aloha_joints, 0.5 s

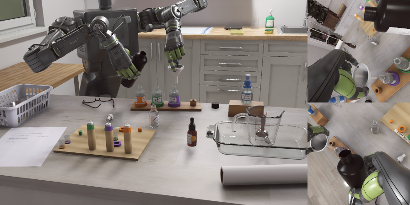R joints 70 41 -52 103 88 -87 90, 467 -83 175, -38 71 -60, 76 -13 -63, 48, tips 13 16 124, 21 79 125, 4 80 125, -13 77 122, -28 76 109. L joints 113 27 -108 93 81 -52 24, 569 47 179, 19 19 -96, -70 71 0, 36, tips 15 -12 124, 15 -82 125, 6 -44 63, -10 -41 57, -21 -41 51. Torso joints 422. Base. Camera 1732 -747 512, -81 48 -32, 52 86 -3
[1.966, 0.465, -1.886, 1.627, 1.416, -0.903, 0.411, 0.37, 0.015, -0.012, 0.124, 0.015, -0.082, 0.125, 0.006, -0.044, 0.063, -0.010, -0.041, 0.057, -0.021, -0.041, 0.051, 1.214, 0.721, -0.903, 1.792, 1.541, -1.520, 1.567, 0.50, 0.013, 0.016, 0.124, 0.021, 0.079, 0.125, 0.004, 0.080, 0.125, -0.013, 0.077, 0.122, -0.028, 0.076, 0.109, 0.422, 0.000, 0.000, 0.000]

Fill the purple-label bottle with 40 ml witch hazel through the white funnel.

[1.966, 0.458, -1.883, 1.633, 1.410, -0.906, 0.427, 0.22, 0.016, -0.028, 0.123, 0.016, -0.067, 0.123, 0.006, -0.045, 0.062, -0.010, -0.043, 0.056, -0.021, -0.042, 0.051, 1.216, 0.721, -0.903, 1.790, 1.543, -1.522, 1.568, 0.35, 0.019, 0.064, 0.105, 0.020, 0.051, 0.119, 0.004, 0.064, 0.120, -0.011, 0.070, 0.120, -0.028, 0.076, 0.109, 0.422, 0.000, 0.000, 0.000]
